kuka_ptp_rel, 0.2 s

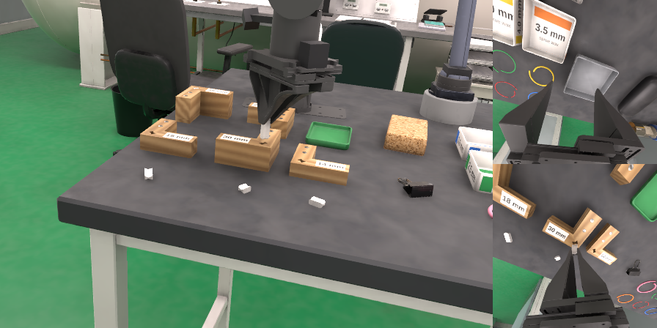R joints -1 15 98 67 90 -40, 366 -330 77, 1 1 -100, -63 77 0, 9. L joints 0 23 80 76 89 3, 395 294 109, 2 -1 -100, -5 100 -1, 75. Camera 1014 -281 287, -91 -10 -40, -14 99 8

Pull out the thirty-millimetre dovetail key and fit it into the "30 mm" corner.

R: PTP_REL {A1 0.00, A2 0.61, A3 0.00, A4 -0.03, A5 -0.01, A6 -0.09}
R: GRIP(7.4)
